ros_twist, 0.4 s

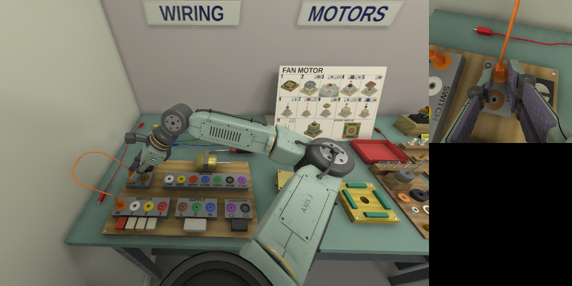R 565 261 64, -14 64 -76, 98 21 0, 19. Base. Camera 238 2 505, 73 2 -69, 2 -100 0

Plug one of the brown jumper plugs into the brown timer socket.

twist: {linear: {x: 0.005, y: -0.025, z: 0.035}, angular: {x: 0.00, y: 0.00, z: 0.00}}
gripper: {position: 0.019}
cmd_vel: {linear: {x: 0.000, y: 0.000}, angular: {z: 0.000}}
